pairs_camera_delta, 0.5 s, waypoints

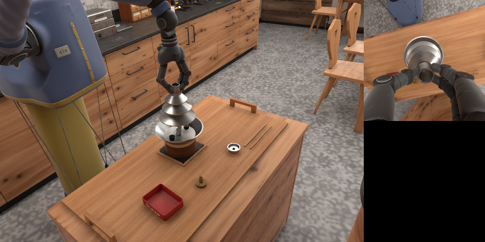R -30 -141 1154, 9 83 55, 83 -36 41, 26, tips 0 -24 176, 15 24 178, -15 25 178. Base. Camera 863, -8 -83 -55

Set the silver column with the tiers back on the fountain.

position x=+2 y=+24 z=+15 rotation rx=+0.0 ry=+0.1 rz=-0.1 grip=-15 thumb thumb_x=+0 thumb_y=+22 thumb_z=-10 index index_x=+0 index_y=-19 index_z=-7 middle middle_x=+0 middle_y=-18 middle_z=-6 | base forward=+0 left=+0 turn_left=+0.0
